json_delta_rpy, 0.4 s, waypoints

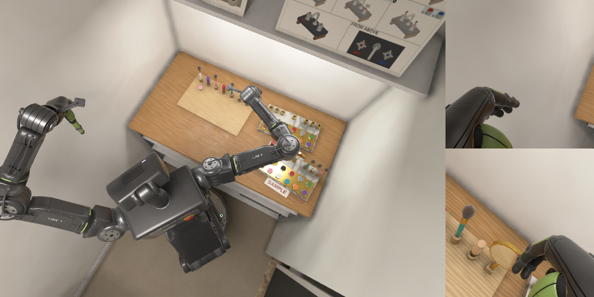R 336 -583 166, -3 5 -100, 62 -78 -6, 34, tips 15 22 124, 23 71 125, 6 72 125, -9 40 66, -21 39 59. L 400 128 535, 0 0 -100, -100 0 0, 96, tips 15 12 123, 21 -106 124, 4 -106 125, -13 -107 122, -28 -104 102. Base. Camera -180 -152 1304, 28 -15 -95, -48 -88 0

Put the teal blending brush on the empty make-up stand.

{"right": {"position": {"x": 117.8, "y": 18.4, "z": 14.7}, "rotation": {"roll": -2.6, "pitch": -1.4, "yaw": 4.9}, "thumb": {"thumb_x": 0.0, "thumb_y": -0.6, "thumb_z": 0.3}, "index": {"index_x": 0.0, "index_y": 0.2, "index_z": 0.0}, "middle": {"middle_x": 0.0, "middle_y": 0.2, "middle_z": 0.1}, "ring": {"ring_x": 0.0, "ring_y": 0.0, "ring_z": 0.2}, "little": {"little_x": 0.2, "little_y": -0.1, "little_z": 0.1}}, "left": {"position": {"x": 1.0, "y": 0.6, "z": -0.4}}}
